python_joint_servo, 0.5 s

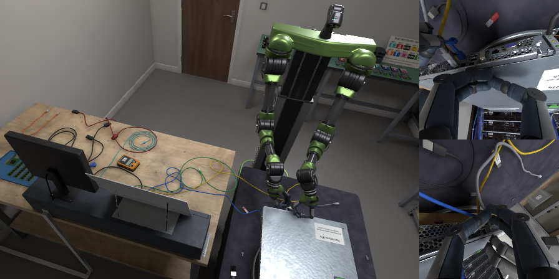R joints -14 21 75 2 -62 -108, 651 16 917, 10 69 -72, -72 55 43, 0, tips 0 -7 145, 12 4 146, -12 6 147. L joints -18 27 71 -41 -72 -81, 725 79 940, 43 -17 -89, 38 92 1, 0, tips 0 6 128, 12 -4 126, -12 -3 130. Torso joints 704. Base. Camera 1466 -332 2107, -70 -11 -70, -24 97 8
right.servo_j([-0.242, 0.363, 1.316, 0.043, -1.082, -1.893])
right.gripper.move(0.000)
right.move_thumb(0.000, -0.007, 0.145)
right.move_index(0.012, 0.004, 0.146)
right.move_middle(-0.012, 0.006, 0.147)
left.servo_j([-0.314, 0.468, 1.239, -0.710, -1.252, -1.406])
left.gripper.move(0.000)
left.move_thumb(0.000, 0.006, 0.128)
left.move_index(0.012, -0.004, 0.126)
left.move_middle(-0.012, -0.003, 0.130)
torso.move(0.704)
base.move(0.000, 0.000, 0.000)

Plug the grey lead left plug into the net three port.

right.servo_j([-0.217, 0.384, 1.278, 0.099, -1.070, -1.946])
right.move_thumb(0.000, 0.015, 0.133)
right.move_index(0.012, -0.013, 0.137)
right.move_middle(-0.012, -0.011, 0.138)
left.servo_j([-0.310, 0.463, 1.222, -0.714, -1.238, -1.397])
left.move_index(0.012, -0.005, 0.130)
left.move_middle(-0.012, -0.002, 0.130)
